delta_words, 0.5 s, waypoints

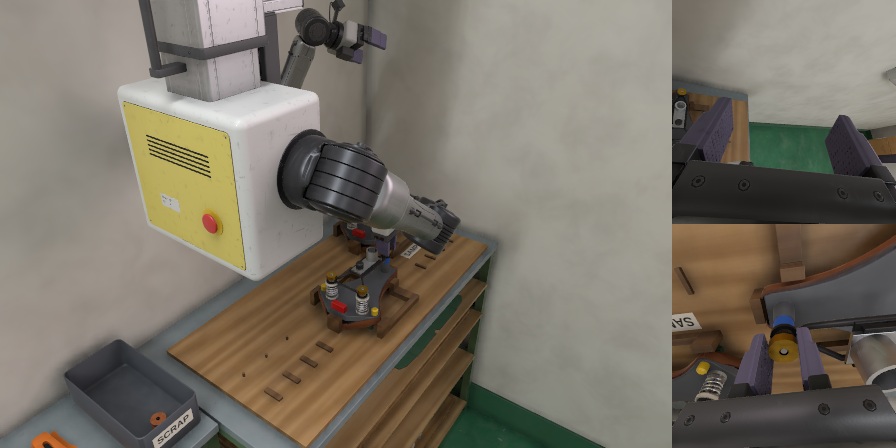R 138 819 1250, 0 100 0, -55 0 -83, 27. L 85 281 1381, 84 39 39, 54 -49 -68, 94. Base. Camera 972, -1 51 86, 100 1 0

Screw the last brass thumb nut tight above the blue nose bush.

R down 1 cw 29 open 15 L right 0
